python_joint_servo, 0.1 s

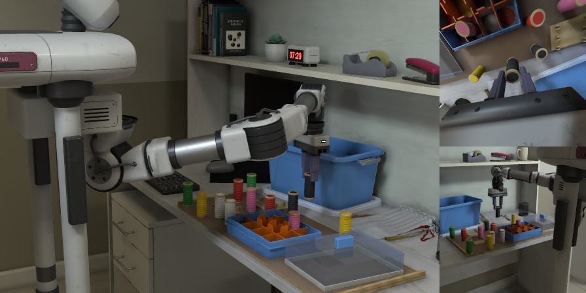R joints 43 102 -84 84 -79 97 -134, 811 -5 151, 1 -1 -100, 8 100 -1, 30. Torso joints 524. Base. Camera -170 -1272 579, 47 86 -22, 88 -48 1
arm.servo_j([0.755, 1.784, -1.469, 1.461, -1.383, 1.689, -2.332])
arm.gripper.move(0.030)
torso.move(0.524)
base.move(0.000, 0.000, 0.000)

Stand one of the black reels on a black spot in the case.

arm.servo_j([0.860, 1.805, -1.438, 1.546, -1.347, 1.697, -2.186])
arm.gripper.move(0.027)
